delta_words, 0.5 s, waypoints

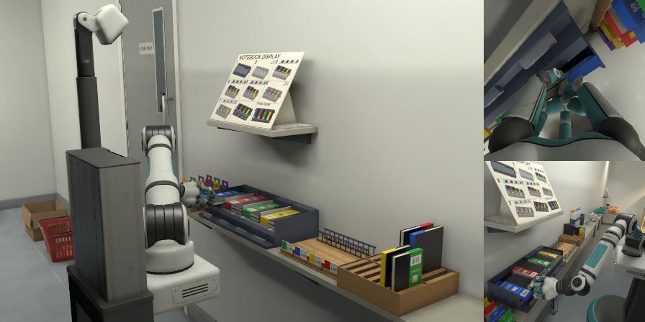R -143 554 2054, 72 39 58, 36 -92 17, 15, tips 0 -13 148, -16 4 115, 9 13 142, -8 15 144, 20 8 90. Base. Camera 637, 0 19 98, 100 2 0

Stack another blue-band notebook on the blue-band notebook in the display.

R right 0 tipleft 1 open 18t500486501i498502498m504506499r494505499l500499504 B500500500
